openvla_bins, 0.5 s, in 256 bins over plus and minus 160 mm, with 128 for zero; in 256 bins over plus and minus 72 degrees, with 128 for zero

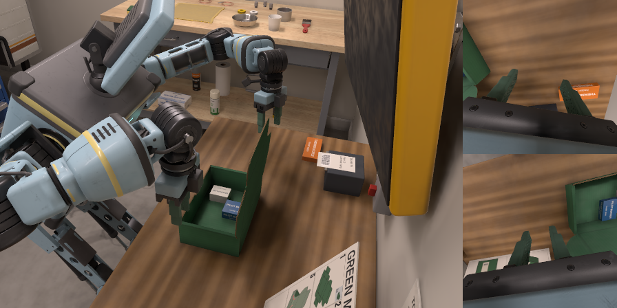R -105 120 797, -4 80 60, 27 -57 78, 32. L 123 -93 1247, 1 86 50, 66 -38 65, 75. Base. Camera 803, 3 -80 -60

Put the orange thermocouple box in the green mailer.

128 128 128 128 128 128 75 203 133 161 110 183 160 173 128 128 128
